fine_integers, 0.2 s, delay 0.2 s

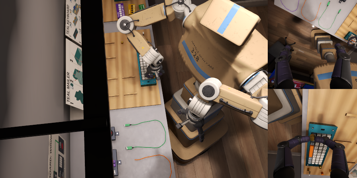R 214 -229 78, 0 -1 -100, 92 -40 0, 10, tips 0 -14 129, 0 12 130. L 353 208 472, 0 0 -100, 0 -100 0, 126, tips 0 75 146, 0 -74 147. Base. Camera 721 395 1633, -21 -37 -91, -83 56 -3
21442,-22948,7806,26192,17162,-182,987,0,-1409,12918,0,1238,13000,35296,20829,47218,-31413,-7,31,12610,0,7455,14602,0,-7401,14657,0,0,0

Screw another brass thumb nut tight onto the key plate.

21930,-22058,6880,25316,18552,-118,0,0,-603,12471,0,-2,12326,35276,20798,47226,-31422,-3,20,12610,0,7455,14602,0,-7401,14657,21,16,-1
